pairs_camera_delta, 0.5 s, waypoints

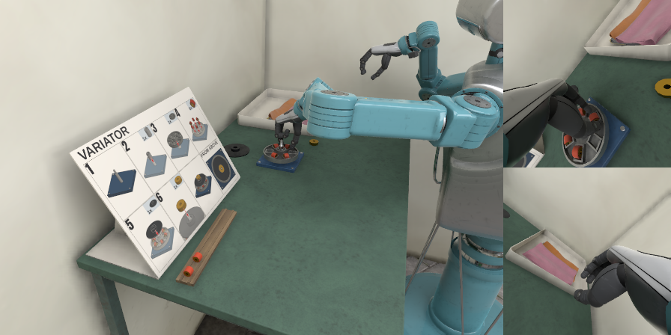R 430 -345 1307, -29 71 64, -79 -55 27, 24, tips 15 27 124, 21 66 125, 4 66 125. L 115 -77 1160, 0 86 50, 79 31 -53, 12, tips 16 -28 125, 15 -66 126, 7 -44 70. Base. Camera 565, 0 -86 -50

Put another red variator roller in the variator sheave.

R: position x=+0 y=+0 z=+0 thumb thumb_x=+0 thumb_y=+0 thumb_z=+0 middle middle_x=+0 middle_y=-1 middle_z=+0 | L: position x=-1 y=-36 z=-25 rotation rx=-0.1 ry=-0.2 rz=+0.0 grip=+1 thumb thumb_x=+0 thumb_y=+0 thumb_z=+0 index index_x=-1 index_y=+0 index_z=+0 middle middle_x=-1 middle_y=+0 middle_z=+3
